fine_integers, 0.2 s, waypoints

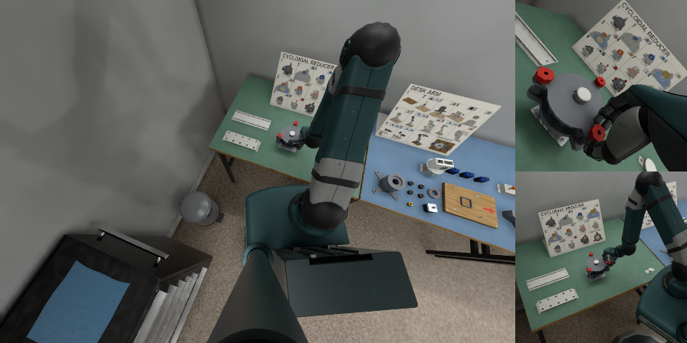R 460 -94 132, 0 0 -100, 97 -26 0, 30, tips 15 25 124, 21 69 125, 4 70 126. Base. Camera -4 169 927, 36 -2 -93, -7 -100 0
45995,-9422,13174,24895,19130,-78,2966,1504,2482,12417,2138,6930,12540,365,6966,12581,0,0,0

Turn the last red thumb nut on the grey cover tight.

44498,-9323,13174,24739,19300,-275,1928,1519,2493,12419,2134,6939,12538,433,6799,12465,-4,0,-9
